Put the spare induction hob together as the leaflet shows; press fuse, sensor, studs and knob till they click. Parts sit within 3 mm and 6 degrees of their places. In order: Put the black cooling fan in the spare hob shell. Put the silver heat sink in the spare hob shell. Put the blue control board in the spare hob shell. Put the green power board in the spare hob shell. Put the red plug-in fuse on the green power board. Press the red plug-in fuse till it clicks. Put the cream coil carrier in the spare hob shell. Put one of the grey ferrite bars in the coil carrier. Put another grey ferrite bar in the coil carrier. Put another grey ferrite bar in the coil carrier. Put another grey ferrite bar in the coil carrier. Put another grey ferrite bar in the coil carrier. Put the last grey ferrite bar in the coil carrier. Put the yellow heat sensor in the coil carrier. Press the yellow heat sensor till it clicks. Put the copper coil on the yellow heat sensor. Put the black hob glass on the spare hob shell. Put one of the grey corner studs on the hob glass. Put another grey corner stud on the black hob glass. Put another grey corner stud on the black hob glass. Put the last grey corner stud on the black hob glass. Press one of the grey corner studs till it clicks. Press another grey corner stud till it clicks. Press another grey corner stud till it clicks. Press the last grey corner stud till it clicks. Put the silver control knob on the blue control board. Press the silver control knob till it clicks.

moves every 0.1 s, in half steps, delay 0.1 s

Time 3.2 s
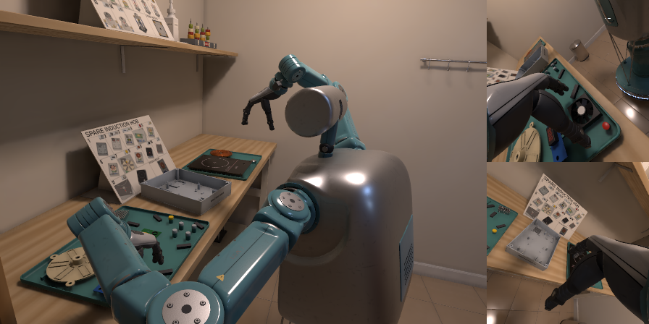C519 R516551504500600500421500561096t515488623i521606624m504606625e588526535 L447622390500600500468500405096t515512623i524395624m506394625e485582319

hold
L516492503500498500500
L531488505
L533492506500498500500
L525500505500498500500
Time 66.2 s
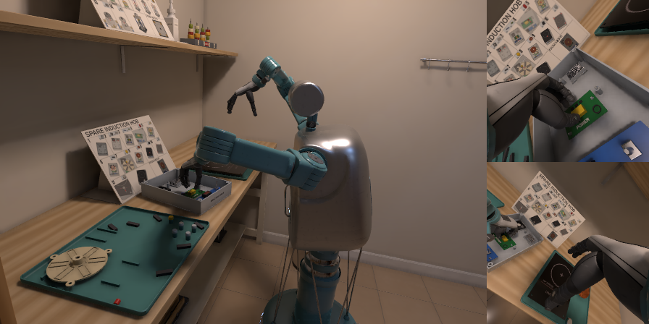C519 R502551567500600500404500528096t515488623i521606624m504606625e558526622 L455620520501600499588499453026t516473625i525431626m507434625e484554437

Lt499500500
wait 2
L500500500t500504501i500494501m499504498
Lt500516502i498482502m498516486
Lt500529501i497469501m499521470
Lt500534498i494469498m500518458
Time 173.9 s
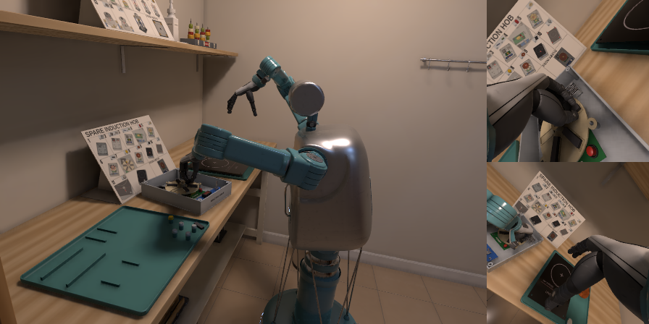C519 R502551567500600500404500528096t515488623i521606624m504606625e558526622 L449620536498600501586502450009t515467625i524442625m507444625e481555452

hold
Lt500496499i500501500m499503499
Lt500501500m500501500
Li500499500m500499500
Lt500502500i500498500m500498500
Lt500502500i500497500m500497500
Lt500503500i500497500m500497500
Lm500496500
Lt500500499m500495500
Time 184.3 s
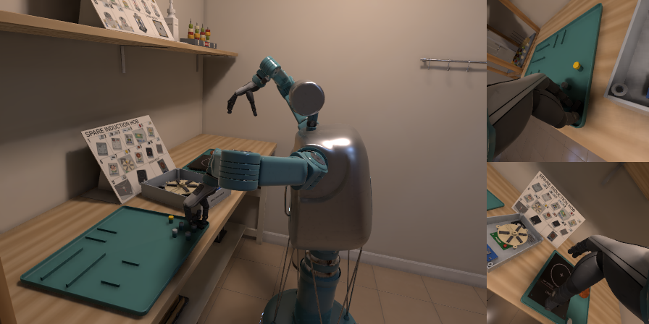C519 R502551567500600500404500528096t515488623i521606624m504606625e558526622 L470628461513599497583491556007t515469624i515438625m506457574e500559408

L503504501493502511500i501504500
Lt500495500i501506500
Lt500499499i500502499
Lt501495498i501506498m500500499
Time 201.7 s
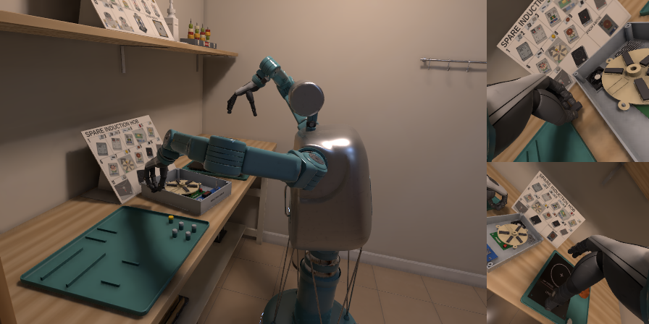C519 R502551567500600500404500528096t515488623i521606624m504606625e558526622 L430611498498600501588502453009t515465624i524441625m506441626e490553424

L552512601
L541524573
L527528546
L513526523
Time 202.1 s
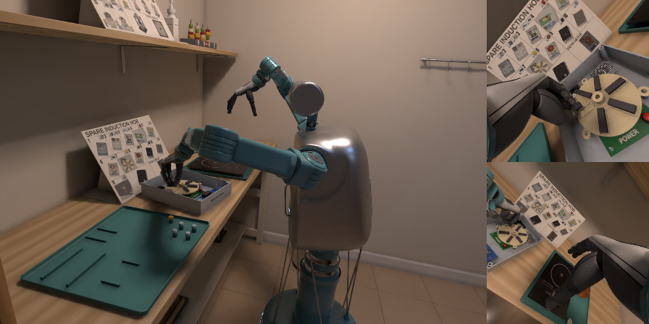C519 R502551567500600500404500528096t515488623i521606624m504606625e558526622 L438616515498600501588503453009t515465624i524441625m506441626e486552435

L505518509502502499500
L501512502
hold
hold
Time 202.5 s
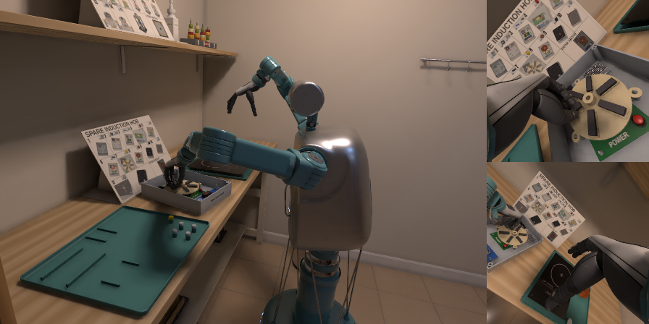C519 R502551567500600500404500528096t515488623i521606624m504606625e558526622 L439618516498600502588503452009t515465624i524441625m506441626e485554436

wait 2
L502502499
L504504499498502501500
L501506497
L499506498
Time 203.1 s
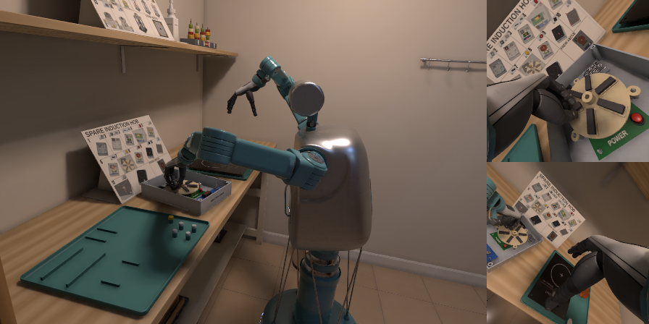C519 R502551567500600500404500528096t515488623i521606624m504606625e558526622 L440619516498600501587503451009t515465624i524441625m506441626e485554435

hold
L500502500t500494498m500504498
L500504500
L500506500
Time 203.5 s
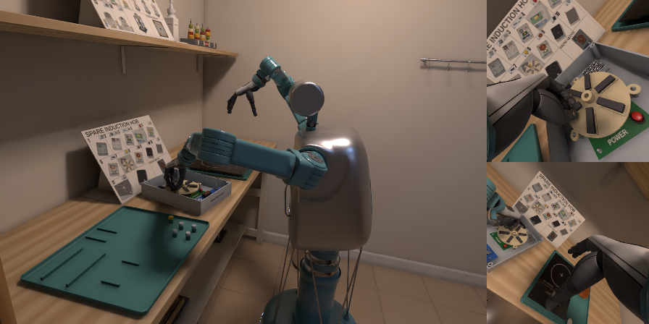C519 R502551567500600500404500528096t515488623i521606624m504606625e558526622 L439620516498600501587503451009t515465624i524441625m506441625e485554435

L499504503
L497502503
hold
hold
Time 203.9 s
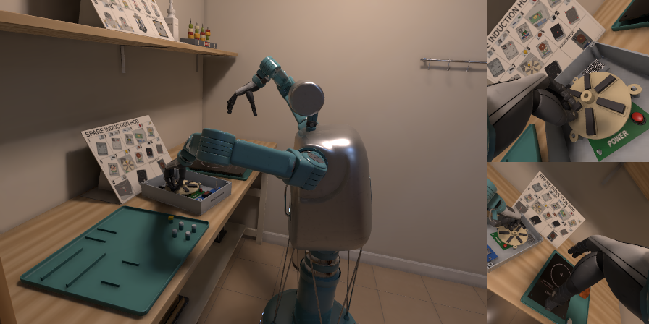C519 R502551567500600500404500528096t515488623i521606624m504606625e558526622 L439620516498600501587503451009t515465624i524441625m506441625e484555436

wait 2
Lt500497499i499502499m500502499
Lt500499500i500501500m500501500
Lt500501500i500499500m500499500
Lt500501500i500498500m500498500
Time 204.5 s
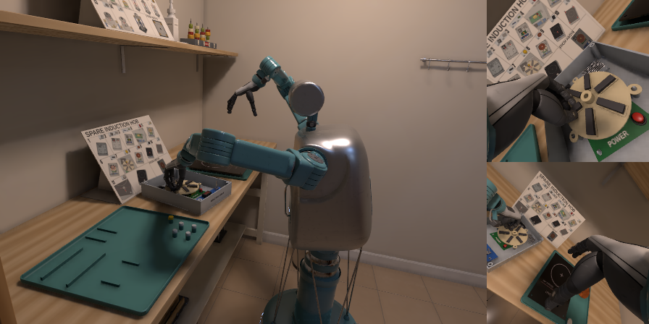C519 R502551567500600500404500528096t515488623i521606624m504606625e558526622 L439620516498600501587503451011t515466625i524441625m506441625e484555436

Lt500502500i500497500m500497500
Lt500503500i500497500m500497500
hold
hold
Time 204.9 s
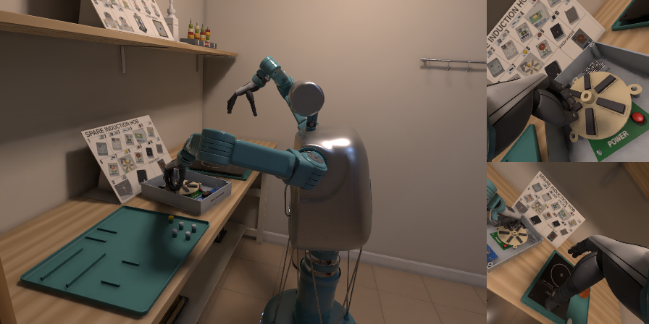C519 R502551567500600500404500528096t515488623i521606624m504606625e558526622 L439620516498600501587503451016t515469625i524438625m506438625e484555436

Lm500499500
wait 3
L502478487500498500500t501505500i500495500m500495500
L504458467500496500500i500494500e519474473
L510456430499490498500
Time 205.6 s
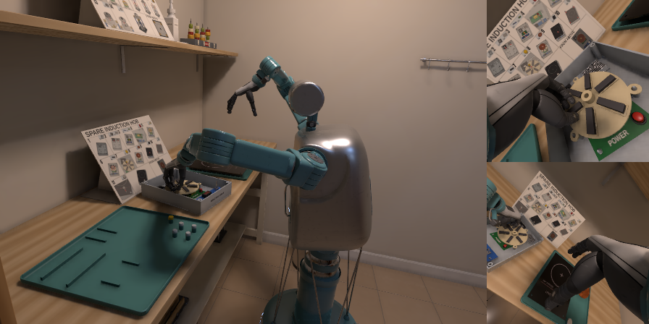C519 R502551567500600500404500528096t515488623i521606624m504606625e558526622 L439619515498600501588503452020t515471625i524436625m506436625e485554435

L516466397499486498500t500502500m500498500
L518482377499484498500
L519494371499484496500e560518404
L519506373497484497500
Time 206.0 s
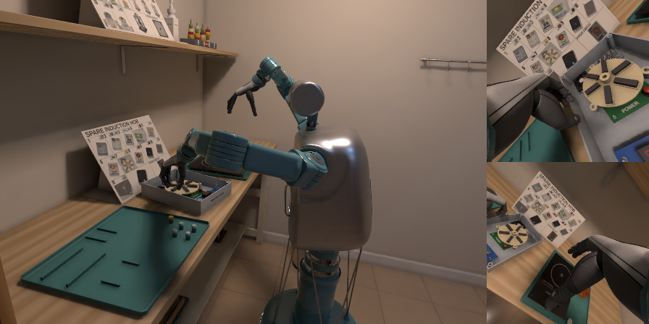C519 R502551567500600500404500528096t515488623i521606624m504606625e558526622 L442611492498600501592502461029t515475625i524431625m506431625e497554413

L517516380497484499500
L513530406499488498500
L510536436499492498500
L504530467e517530480
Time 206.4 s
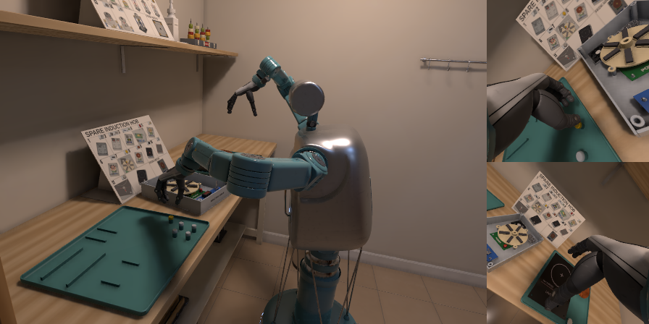C519 R502551567500600500404500528096t515488623i521606624m504606625e558526622 L446616469500600501596501471029t515475625i524431625m506431625e509563398

L500520487497498499500
L499514498
L500506500
hold
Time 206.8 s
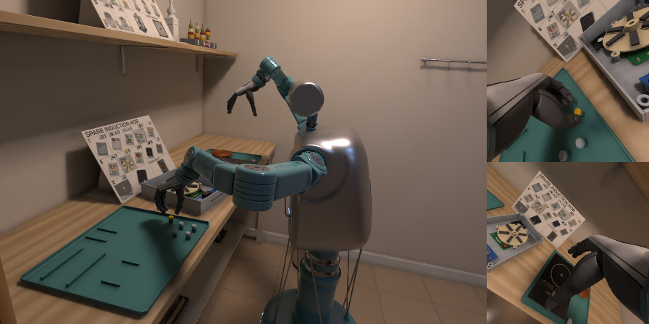C519 R502551567500600500404500528096t515488623i521606624m504606625e558526622 L446620466500600500596500472029t515475625i524431625m506431625e509565398

hold
hold
L500508500
L501518497
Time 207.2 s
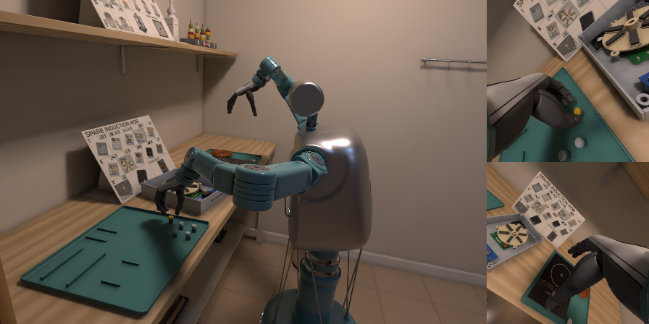C519 R502551567500600500404500528096t515488623i521606624m504606625e558526622 L446620466500600500596500472029t515475625i524431625m506431625e509565398

L501524497
L500522500
L500516500
L500510500
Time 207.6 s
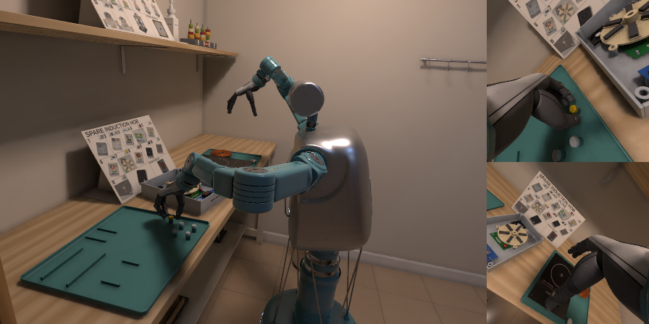C519 R502551567500600500404500528096t515488623i521606624m504606625e558526622 L446625466501600500596499472029t515475625i524431625m506431625e509566398

hold
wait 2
Lt500494500i500504500m500505500
hold
Lt500494500i500505500m500505500
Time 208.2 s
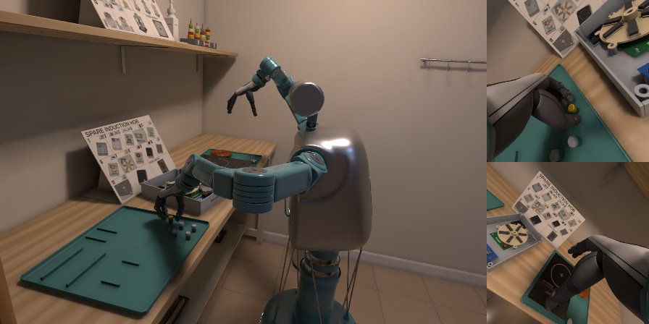C519 R502551567500600500404500528096t515488623i521606624m504606625e558526622 L446625466500600500596499472025t515472625i524433625m506433625e509567398

Lt500495500i500505500m500505500
Lt500495500i500505500m500505500
Lt500495500i500505500m500505500
Lt500495500i500505500m500505500
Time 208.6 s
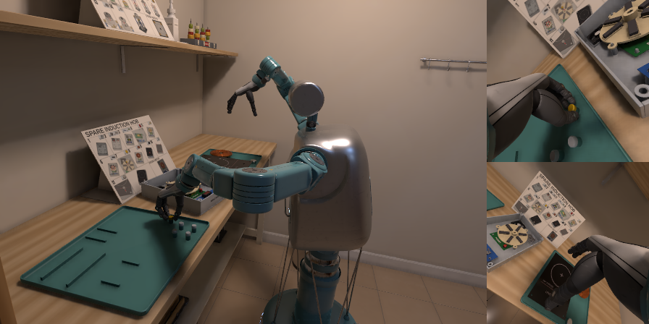C519 R502551567500600500404500528096t515488623i521606624m504606625e558526622 L446625466500600500596499472013t516466625i524439625m506439626e509567398

Lt500499500i500501500m500501500
Lt500493497i499502499m500503498
Lt501487495i499505498m500505497
Lt501483493i498507497m500508496
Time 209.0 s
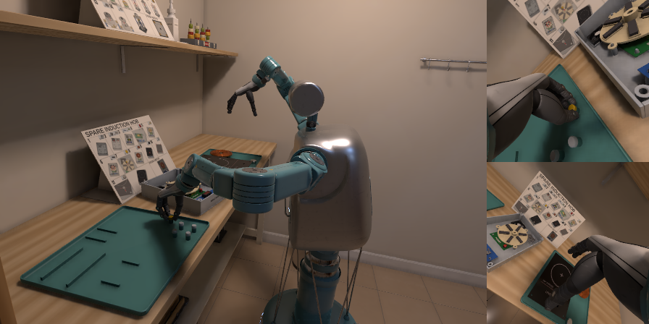C519 R502551567500600500404500528096t515488623i521606624m504606625e558526622 L446625466500600500596499472010t516465625i524440625m506440626e509567398

Lt501484495
Li498508497
Lt501486495
hold
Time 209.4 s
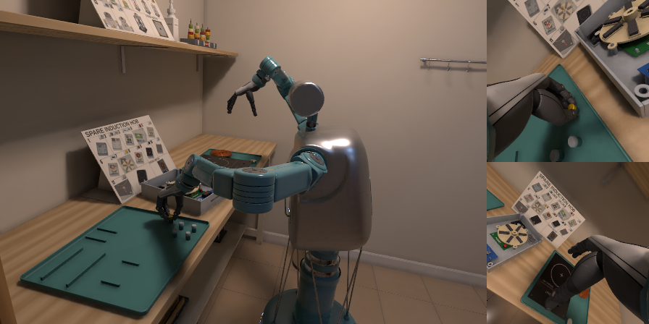C519 R502551567500600500404500528096t515488623i521606624m504606625e558526622 L446625466500600500596499472009t516464624i524440625m507441625e509567398

hold
L499476504
L498450513
L498430542
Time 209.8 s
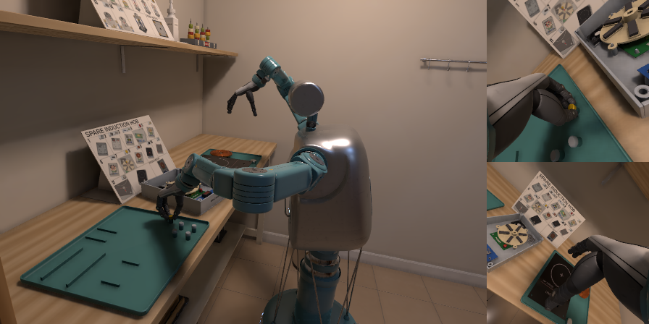C519 R502551567500600500404500528096t515488623i521606624m504606625e558526622 L446624466501600500596499472009t516464624i524440625m507441625e509566398

L498424574
L497440604e443438572
L497466620e436442591
L498486628e437454601
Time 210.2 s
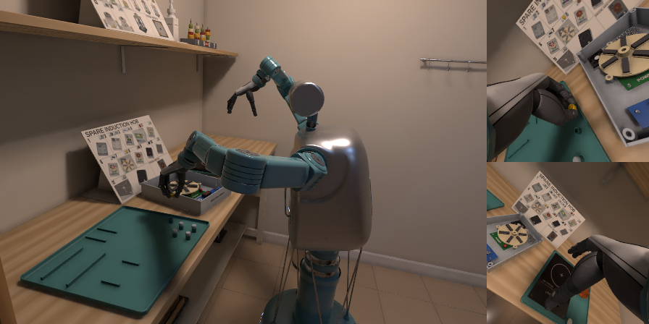C519 R502551567500600500404500528096t515488623i521606624m504606625e558526622 L446609480500600500596499472009t516464624i524440625m507441625e501557407

L496498629e442466610
L495506627e449478614
L496510623e459490611
L497518599e472496592
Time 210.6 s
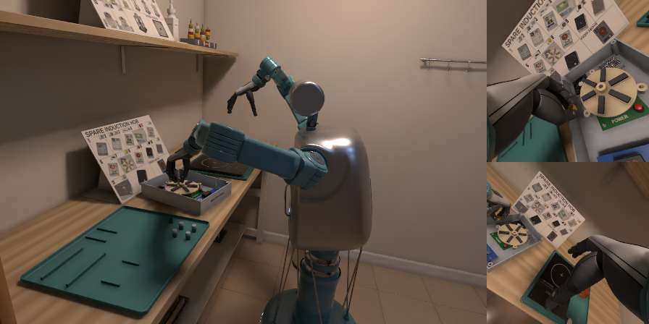C519 R502551567500600500404500528096t515488623i521606624m504606625e558526622 L445608508501600499596499472009t516464624i524440625m507441625e488549431

L499522570
L499518538
L501516516
L499510504
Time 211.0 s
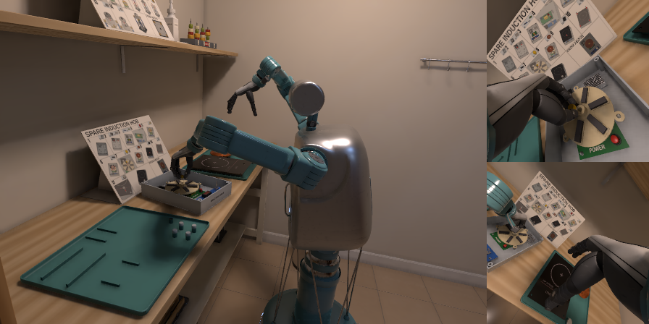C519 R502551567500600500404500528096t515488623i521606624m504606625e558526622 L445612524501600499596499472009t516464624i524440625m507441625e484549447

L500506500
hold
hold
hold
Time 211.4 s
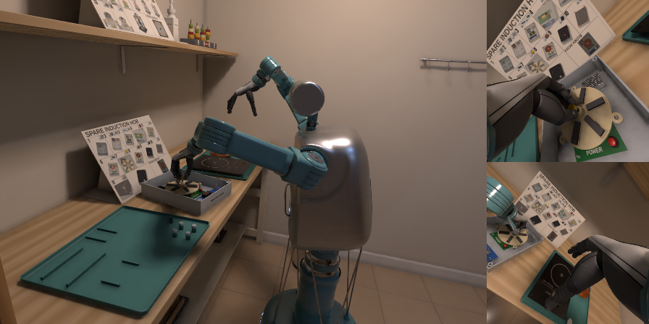C519 R502551567500600500404500528096t515488623i521606624m504606625e558526622 L445613525500600500596499472009t516464624i524440625m507441625e483550447

L500504500
L500508500
L500510500
L498510501t500486496
L500510500
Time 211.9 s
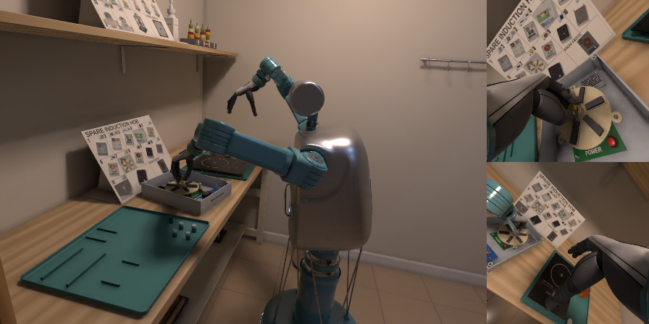C519 R502551567500600500404500528096t515488623i521606624m504606625e558526622 L445615525500600500596499472009t516464624i524440625m507441625e483550447

L500508500
L500508500
L500508500
L500506500
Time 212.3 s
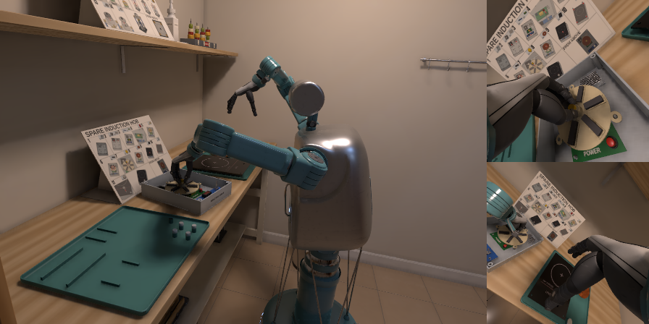C519 R502551567500600500404500528096t515488623i521606624m504606625e558526622 L445617525500600500596500472009t516464625i524440625m507441625e483551448

L500502500
hold
hold
Lt500493498i500504499m499504499
Lt500499500i500500501m500500501
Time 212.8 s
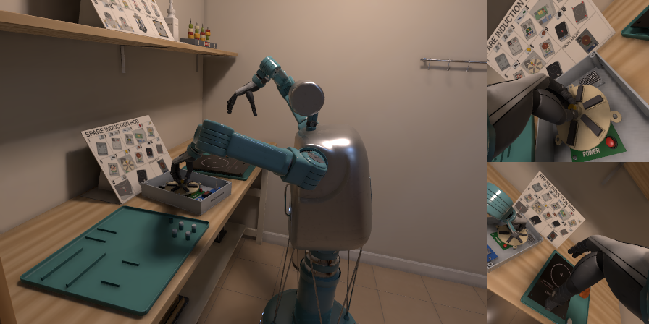C519 R502551567500600500404500528096t515488623i521606624m504606625e558526622 L445617525500600500596500472009t516464625i524440625m507441625e483552448

Lt500501500i500499500m500499500
Lt500502500i499498500m501498500
Li500498499m500497499
Lt500502500i500497500m500496500
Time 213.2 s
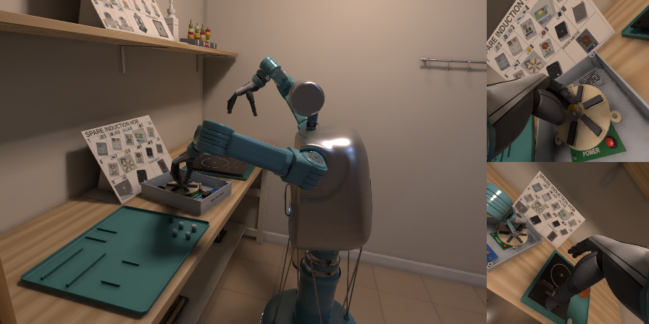C519 R502551567500600500404500528096t515488623i521606624m504606625e558526622 L445617525500600500596500472013t516467625i524438625m507440625e483552448

Lt500506500i500495500m500493501
Li500496500m500493501
Lt500504499i500499500m500493501
Lm500499500
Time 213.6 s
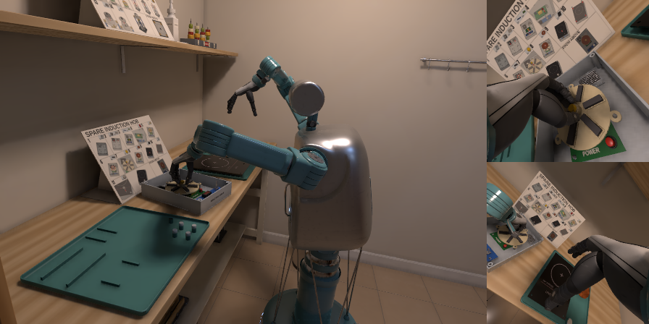C519 R502551567500600500404500528096t515488623i521606624m504606625e558526622 L445617525500600500596499472024t516472625i524434625m507433625e483552448

Lm500502500
hold
hold
L500480500
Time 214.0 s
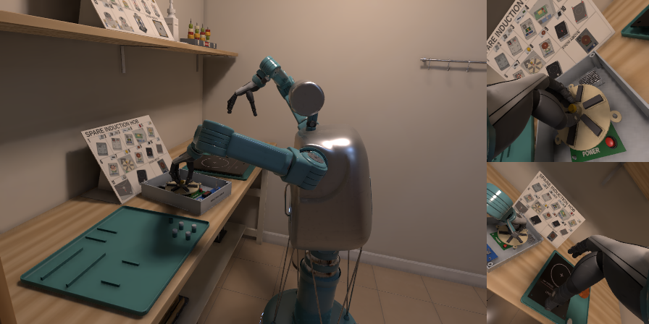C519 R502551567500600500404500528096t515488623i521606624m504606625e558526622 L445617525500600500596499472023t516472624i524435625m507434625e483552448

L500464500
L500472500
L500490500
hold
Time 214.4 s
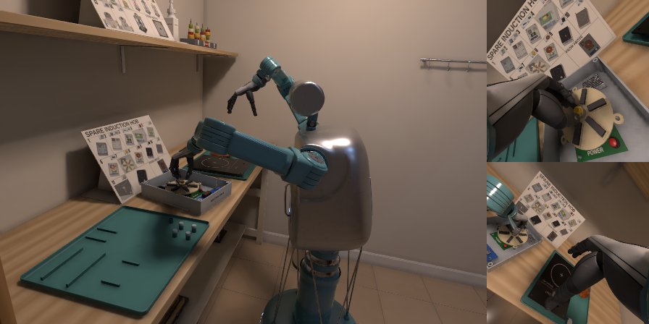C519 R502551567500600500404500528096t515488623i521606624m504606625e558526622 L445612525500600500596500472023t516472624i524435625m507434625e483550447

hold
Li500499500
Lt514496501i501487501m500495502
Lt538476492i503461498m500472505
Lt549457477i503442487m499439496
Lt537443461i502438473m498427481
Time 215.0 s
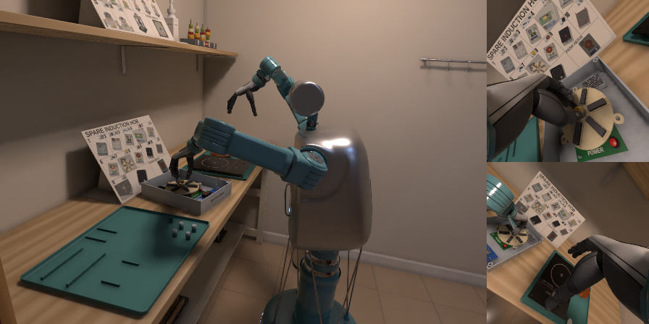C519 R502551567500600500404500528096t515488623i521606624m504606625e558526622 L445612525500600500596500472032t540462623i526411626m507419630e483550447

Lt505442455i500462478m498440472
Lt494462469i499481485
Lt490480483i500494493m499492493
Lt495496497i496507506m499507506
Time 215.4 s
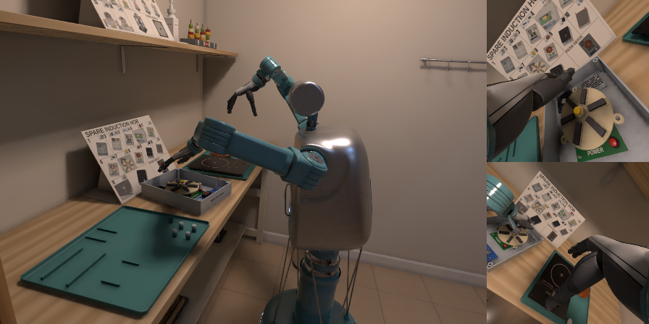C519 R502551567500600500404500528096t515488623i521606624m504606625e558526622 L445612525500600500596500472032t564403579i527362603m505350606e483550447

Lt496512508i491536523m499545522
Lt489528514i491570527m500589505
Lt478542510i495578516m502595468
Lt468545498i500562501m502563449
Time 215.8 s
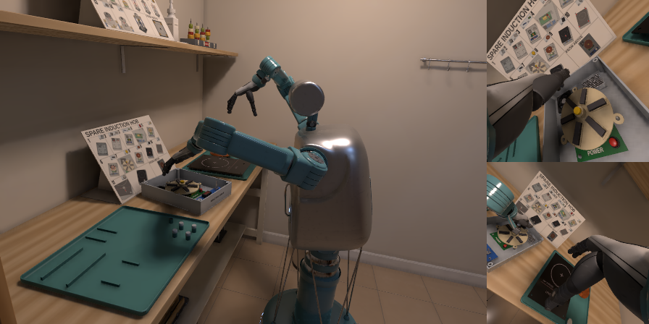C519 R502551567500600500404500528096t515488623i521606624m504606625e558526622 L445612525500600500596500472001t555408584i518392623m504393626e483550447

Lt474533493i500530496
Lt485518494i500509498
Lt494507498i500502500
L500498500503500501500t497504499i500502500
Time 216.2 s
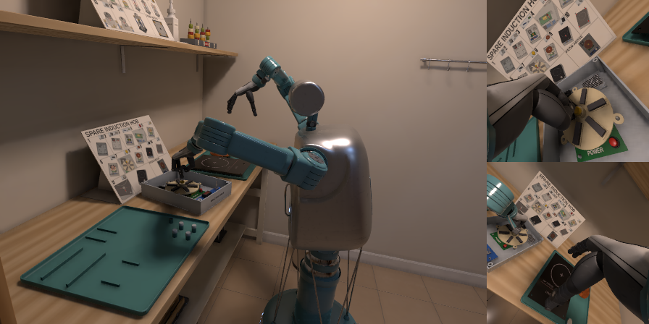C519 R502551567500600500404500528096t515488623i521606624m504606625e558526622 L445612525500600500596500472000t524453581i517450625m506456575e483550447

L501494497510500505500
L501488496516500510500
L501486496518500509500
L501490496515500508500e507498475
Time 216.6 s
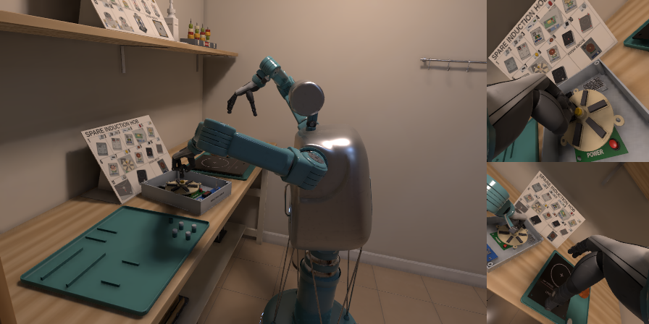C519 R502551567500600500404500528096t515488623i521606624m504606625e558526622 L445611525496600508596506472000t521456581i517452625m506456575e484551442

L501496497511500507500e504502480
L501500497508500504500
hold
L500502500
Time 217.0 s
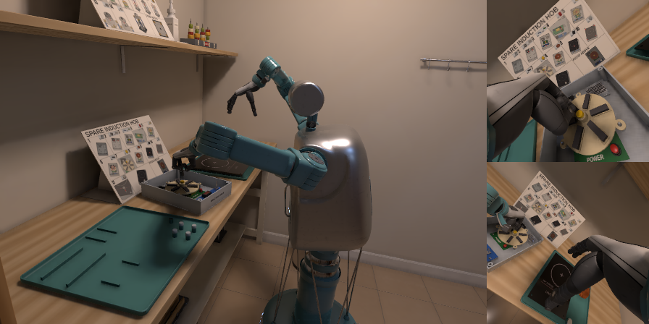C519 R502551567500600500404500528096t515488623i521606624m504606625e558526622 L445610524492599515596512473000t521456581i517452625m506456575e485551439

hold
hold
hold
L500512500
L502522499
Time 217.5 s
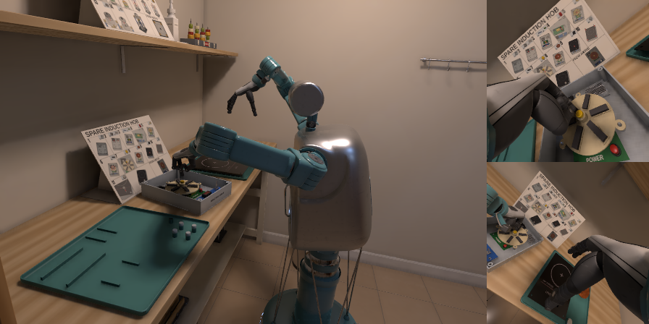C519 R502551567500600500404500528096t515488623i521606624m504606625e558526622 L445610524492598515596512473000t521456581i517452625m506456575e484552439

L503522501
L501518502
L500520500
L500522500e498502507
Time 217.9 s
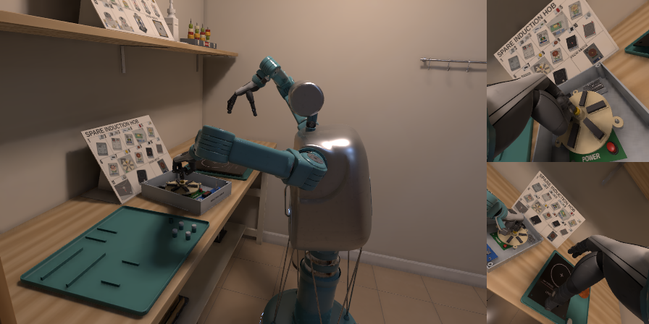C519 R502551567500600500404500528096t515488623i521606624m504606625e558526622 L445615525492599515596512473000t521456581i517452625m506456575e483554439

L502526499i500501500e497508503
L502532499e495514504
L502538499i500499500
L502542499
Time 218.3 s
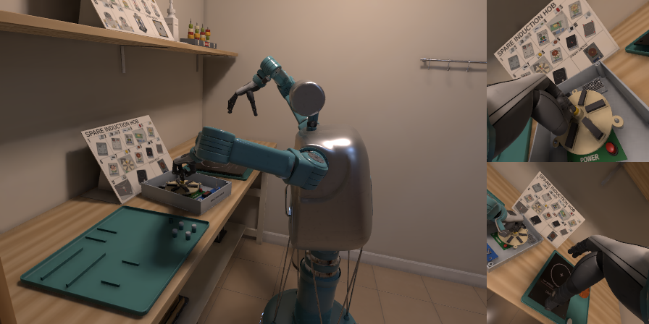C519 R503551567500600500404500528096t515488623i521606624m504606625e558526622 L444616525490598516595514473000t521456581i518454624m506456575e483554439

Li500498501
L504538499i499494502
L506528498
L506516498i499497501
